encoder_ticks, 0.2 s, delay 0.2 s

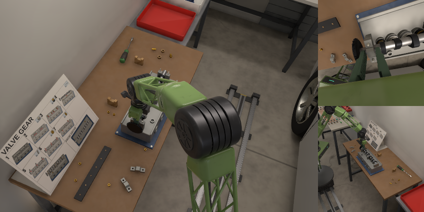R joints -1 29 103 0 48 -44, 808 9 140, 0 0 -100, 70 -72 0, 25. Torso joints 548. Base. Camera 194 300 1205, 50 -31 -81, -40 -91 11
2040,2381,3222,2049,2590,1552,25,548,0,0,2048

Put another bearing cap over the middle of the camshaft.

2040,2377,3217,2049,2599,1552,25,548,0,0,2048
